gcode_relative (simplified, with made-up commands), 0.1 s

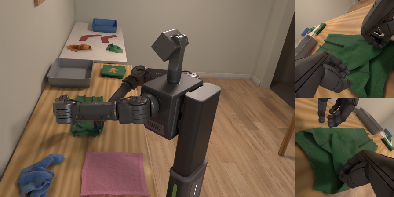R 484 58 21, 0 0 -100, 92 -38 0, 0, tips 13 39 102, 18 45 105, 4 47 105, -10 42 102, -24 44 92. L 582 138 62, 0 0 -100, -39 92 0, 9, tips 12 -28 104, 18 -50 105, 3 -51 105, -10 -51 102, -23 -52 92. Base. Camera -541 1013 964, 52 -72 -46, -78 -62 10

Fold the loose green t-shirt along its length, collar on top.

T1 G91 G1 X-1.4 Y0.4 Z-0.2 A0.0 B0.0 C0.0 S1.5
T1 M100 (thumb) -0.5 -9.5 1.6
T1 M100 (index) 0.3 6.9 0.8
T1 M100 (middle) 0.0 4.6 0.6
T1 M100 (ring) 0.0 5.2 0.0
T1 M100 (little) 0.0 5.1 0.0
T2 G91 G1 X0.0 Y0.0 Z0.0 A0.0 B0.0 C0.0 S16.1
T2 M100 (thumb) 0.0 1.5 0.0
T2 M100 (index) 0.0 -1.4 -0.1
T2 M100 (middle) 0.0 -1.6 0.0
T2 M100 (ring) 0.0 -1.4 0.0
T2 M100 (little) 0.0 -1.4 0.0
